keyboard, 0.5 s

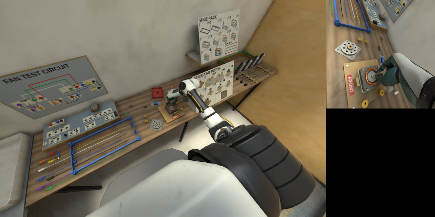R 62 642 498, -2 100 0, -97 -2 25, 0, tips 17 36 124, 17 55 126, 6 45 63, -10 43 56, -22 42 51. Base. Head -29 55. Camera 1553, 0 82 57, 100 0 0

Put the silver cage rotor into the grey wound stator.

> z19 thumb -1 -15 1 index -2 18 0 middle 0 -1 6 ring 1 -1 5 little 0 -1 4
